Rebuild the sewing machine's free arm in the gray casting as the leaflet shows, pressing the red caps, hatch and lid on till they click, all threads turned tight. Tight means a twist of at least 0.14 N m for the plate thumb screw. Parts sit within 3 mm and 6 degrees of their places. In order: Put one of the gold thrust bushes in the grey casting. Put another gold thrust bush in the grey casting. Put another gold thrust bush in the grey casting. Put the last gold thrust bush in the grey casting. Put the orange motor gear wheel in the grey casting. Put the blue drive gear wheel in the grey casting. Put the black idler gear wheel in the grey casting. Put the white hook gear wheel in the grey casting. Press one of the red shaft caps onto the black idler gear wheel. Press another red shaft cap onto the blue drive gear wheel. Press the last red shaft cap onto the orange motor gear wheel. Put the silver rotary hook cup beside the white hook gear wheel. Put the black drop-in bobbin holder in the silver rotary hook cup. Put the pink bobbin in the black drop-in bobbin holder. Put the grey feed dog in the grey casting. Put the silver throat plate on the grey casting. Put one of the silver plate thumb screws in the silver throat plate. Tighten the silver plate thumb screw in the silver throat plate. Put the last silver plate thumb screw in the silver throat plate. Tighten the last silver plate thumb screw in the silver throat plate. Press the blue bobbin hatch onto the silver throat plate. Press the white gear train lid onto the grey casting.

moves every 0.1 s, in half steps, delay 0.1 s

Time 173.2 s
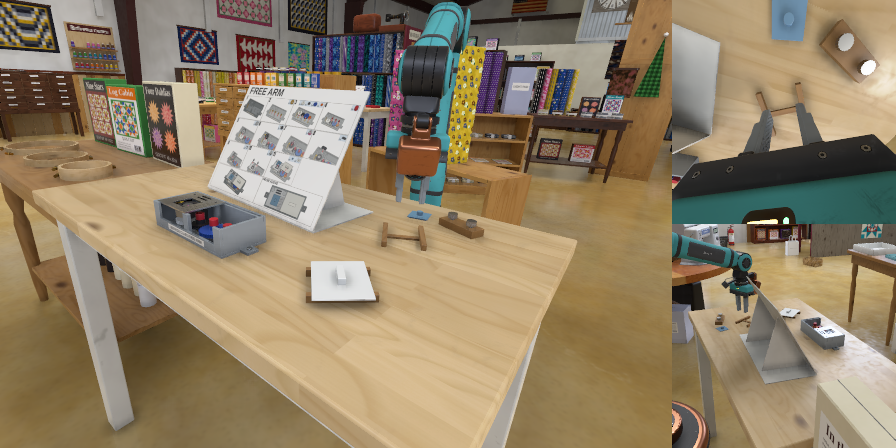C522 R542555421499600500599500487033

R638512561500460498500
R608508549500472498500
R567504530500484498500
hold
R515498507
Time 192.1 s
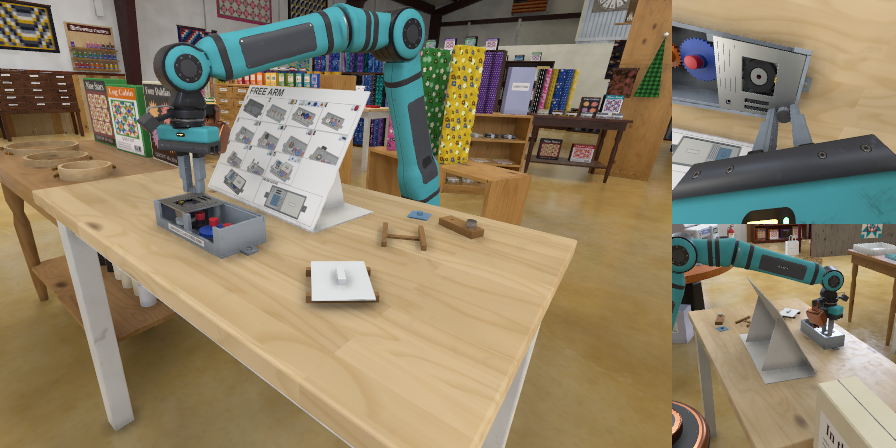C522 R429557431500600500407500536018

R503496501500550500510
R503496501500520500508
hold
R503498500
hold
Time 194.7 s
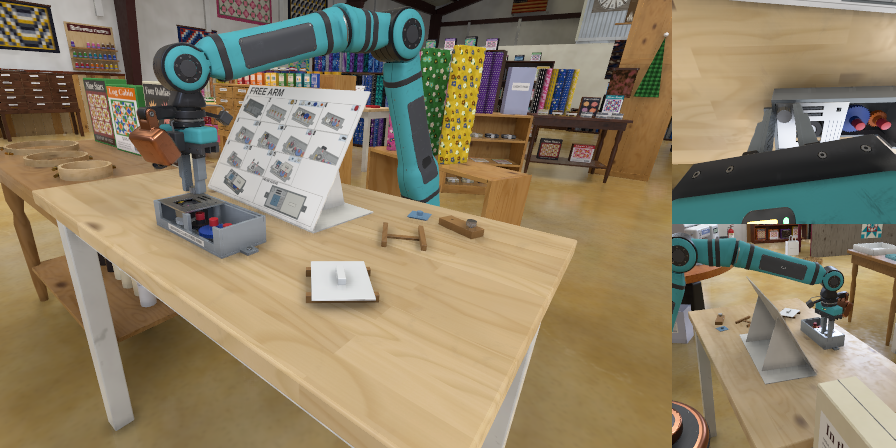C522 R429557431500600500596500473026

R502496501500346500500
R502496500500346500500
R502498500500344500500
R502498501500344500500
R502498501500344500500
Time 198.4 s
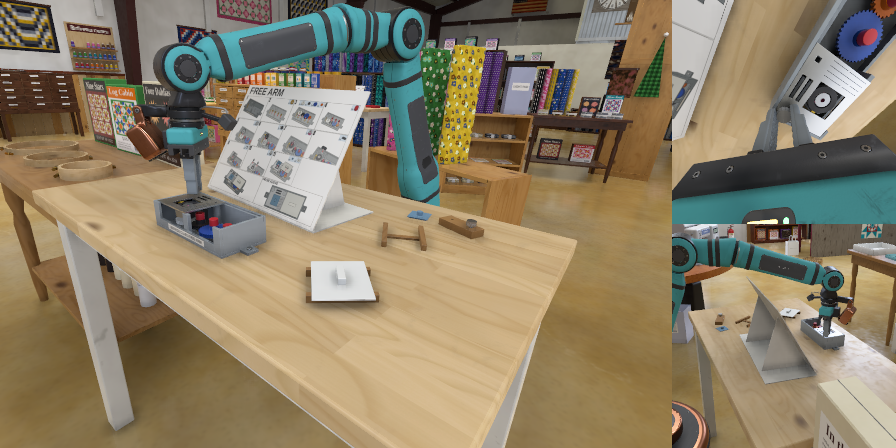C522 R429557431500600499498500400018

R500496502502656500500
R501496502502656499500
R501496502502656499500
R501496501501656499500
R502496501501656498500
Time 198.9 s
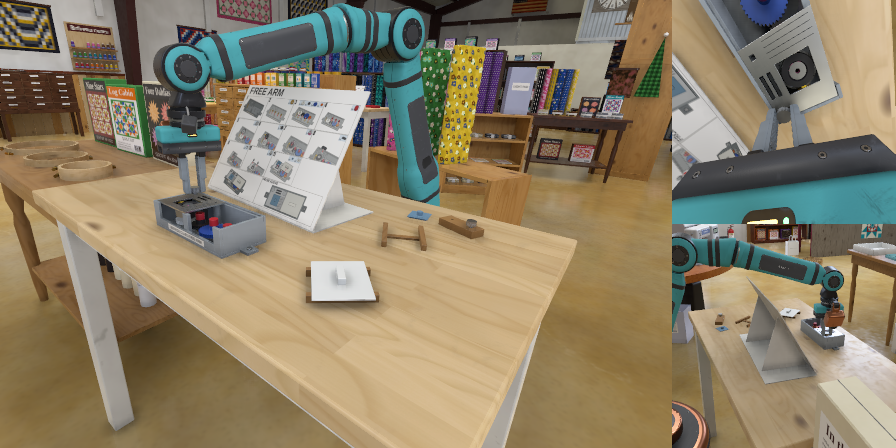C522 R429557431500600500409500457018

R502496501501656498500
R502496502500656498500
R502496502500634500500
R502496501502592499500
R503496501502550499510
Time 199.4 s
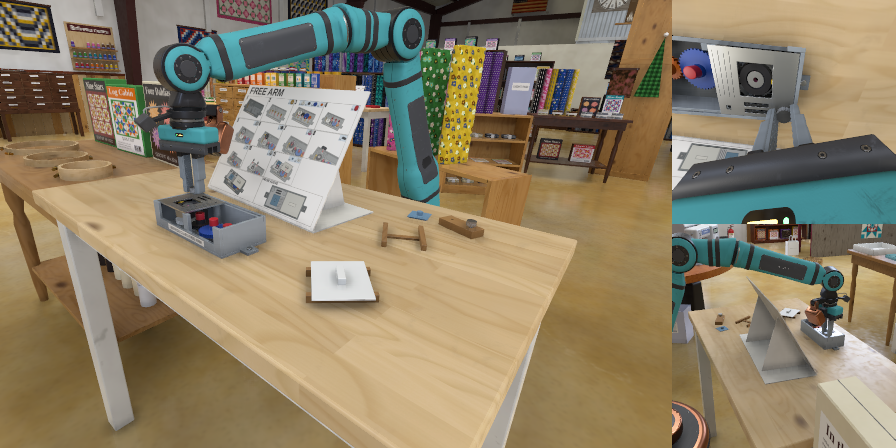C522 R429557431500600500410500544018

R503496501502520499508
hold
R503498500
hold
hold
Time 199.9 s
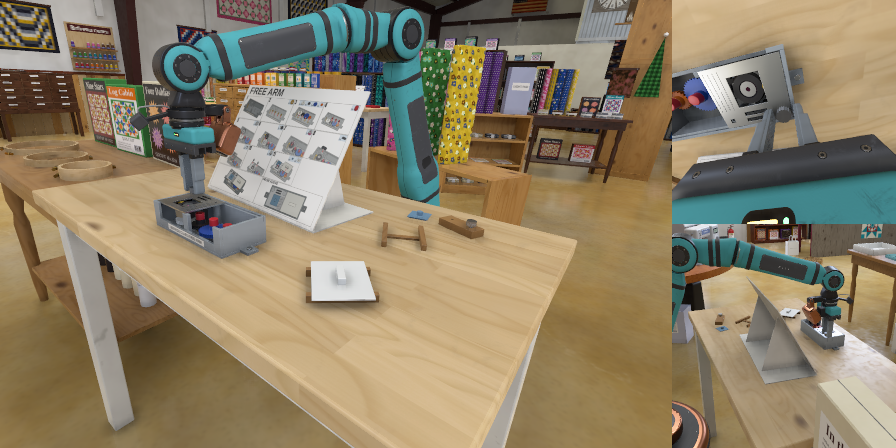C522 R429557431500600500422500562026

R501498502498456501500
R501498502498410501500
R503498500498370501500
R503496501500354500500
R503496501500348500500
R502496500500346500500
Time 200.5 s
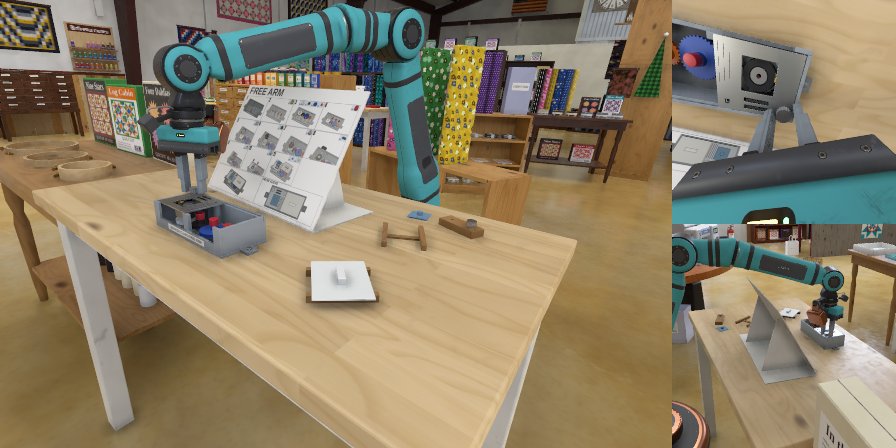C522 R429557431500600500401500515026

R502498500500344500500
R502498500500344502500
R502498501499344502500
R504496501499346502500
R503496500498346501500
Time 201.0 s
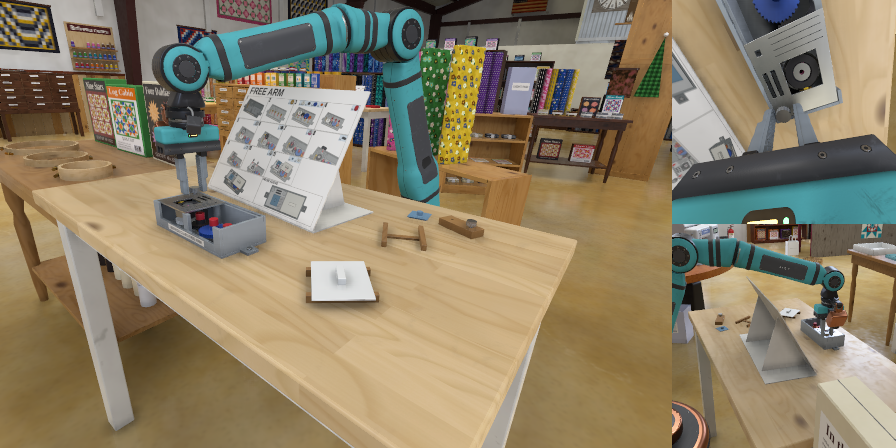C522 R429557431500600500434500425026

R503496501500346500500
R503496501500344500500
R502498502500344500500
R502498500498344500500
R502498501498344499500
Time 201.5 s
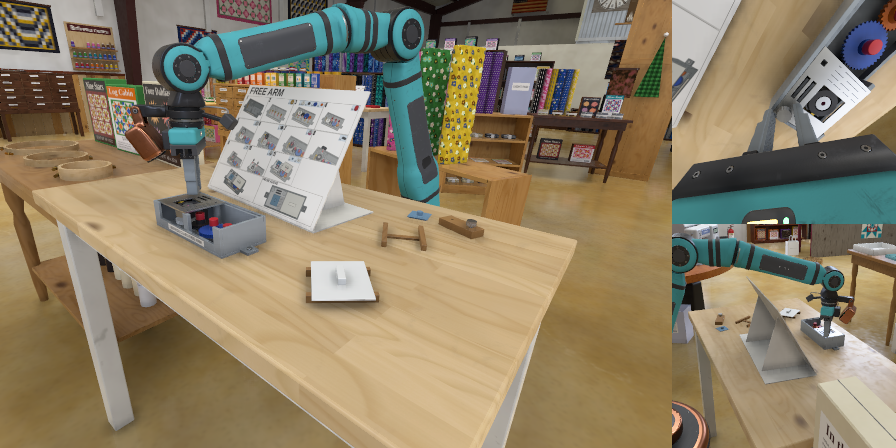C522 R429557431500600500528500404026

R502496501498344499500
R503496500499346502500
R503496500498346501500
R503498501498346501500
R502498501500344500500
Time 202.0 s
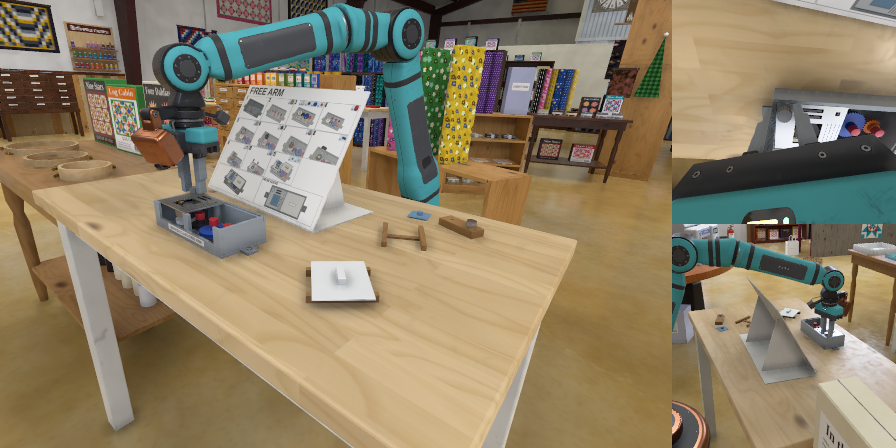C522 R429557431500600500596500472026

R502498500500344500500
R502496500500344500500
R502496501500344500500
R502496501500344500500
R503498500500344500500
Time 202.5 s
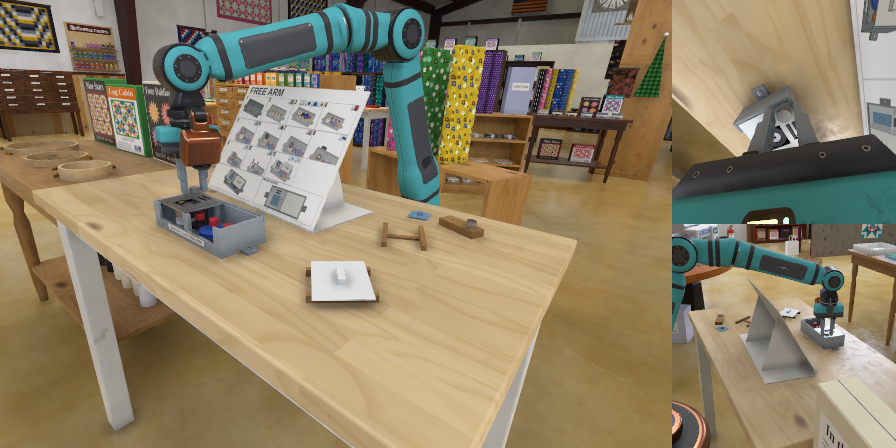C522 R429557431500600500567500574026

R503498500500346500500
R503498501500346500500
R502498501500366500500
R502496500500406500500
R502496500500450500473
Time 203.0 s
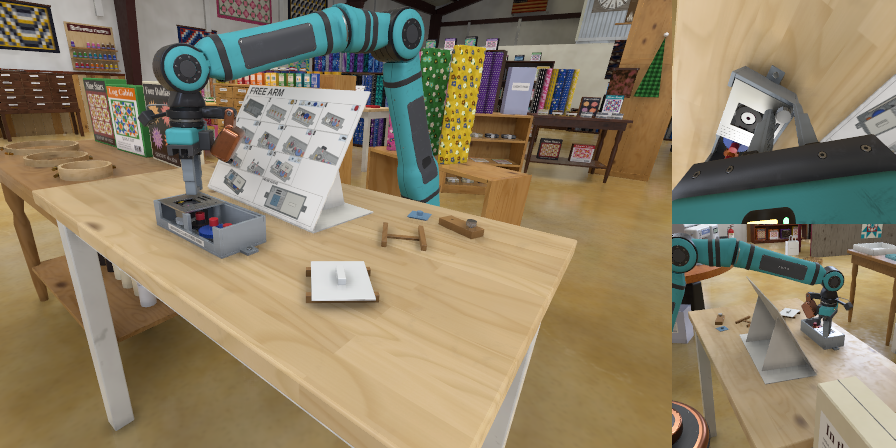C522 R429557431500600500478500597026

hold
hold
hold
hold
hold
R502498501500544500500
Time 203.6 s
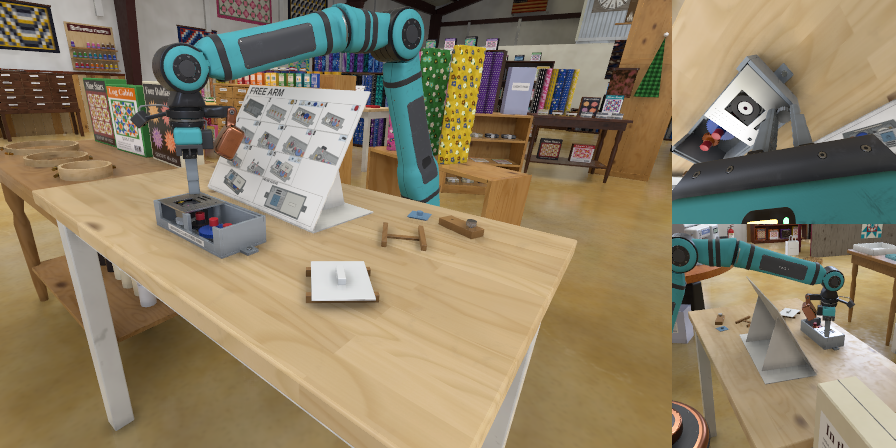C522 R429557431501600500464500593018

R502498501500588500500
R502498501500628500500
R502498500500646500500
R502498500500652500500
R502498502502654500500
